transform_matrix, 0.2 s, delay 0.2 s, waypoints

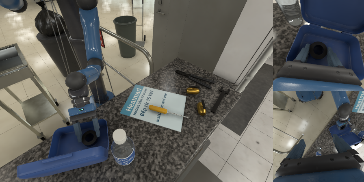R 631 99 1407, 0 0 -100, 0 100 0, 94. L 718 337 1048, 70 26 -67, 35 -94 0, 59. Camera 940 556 1538, -69 -7 -72, -6 100 -3
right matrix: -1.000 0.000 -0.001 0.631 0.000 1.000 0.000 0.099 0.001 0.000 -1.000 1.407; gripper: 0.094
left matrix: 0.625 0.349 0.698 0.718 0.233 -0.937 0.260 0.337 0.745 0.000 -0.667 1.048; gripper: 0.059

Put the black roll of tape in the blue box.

right matrix: -1.000 0.000 0.000 0.631 0.000 1.000 0.000 0.098 0.000 0.000 -1.000 1.407
left matrix: 0.618 0.352 0.703 0.718 0.232 -0.936 0.265 0.337 0.751 -0.001 -0.660 1.049; gripper: 0.074
